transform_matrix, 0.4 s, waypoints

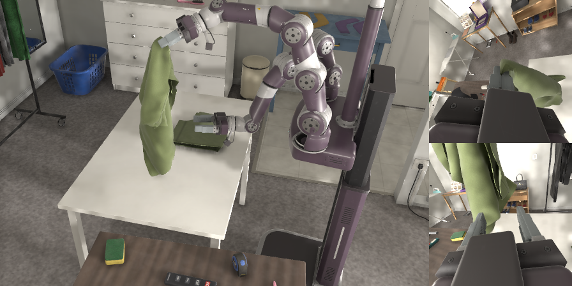R 516 156 297, 91 42 4, 42 -91 -1, 61. L 601 273 673, 71 55 -44, 14 -72 -68, 4. Base. Camera 26 1530 1264, 23 -77 -59, -95 -31 3
right matrix: -0.036 0.417 0.908 0.516 -0.024 -0.909 0.416 0.156 0.999 -0.007 0.043 0.297; gripper: 0.061
left matrix: 0.689 0.140 0.711 0.601 -0.424 -0.717 0.553 0.273 0.587 -0.683 -0.435 0.673; gripper: 0.004
base: 0.000 0.000 0.000

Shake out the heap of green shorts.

right matrix: -0.037 0.417 0.908 0.516 -0.024 -0.909 0.416 0.156 0.999 -0.006 0.043 0.297
left matrix: 0.688 0.142 0.712 0.600 -0.424 -0.717 0.553 0.272 0.589 -0.682 -0.433 0.673; gripper: 0.003
